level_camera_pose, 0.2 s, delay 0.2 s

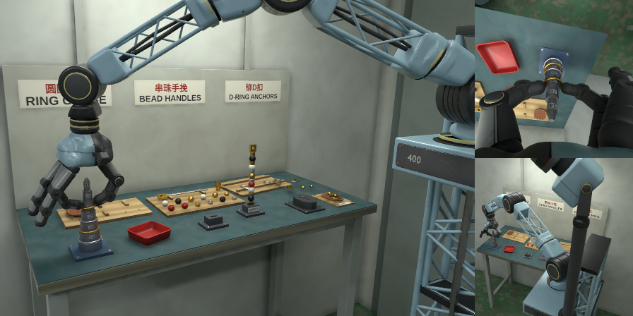R -336 322 888, -5 100 6, -78 0 -63, 27, tips 0 -28 158, 30 106 171, 0 23 160, -30 106 170. Base. Camera 1257, 1 22 98, 100 -3 0
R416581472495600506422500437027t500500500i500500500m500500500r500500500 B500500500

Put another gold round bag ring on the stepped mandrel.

R416583472497600504422500437013t500502499i500504498m500496499r500503498
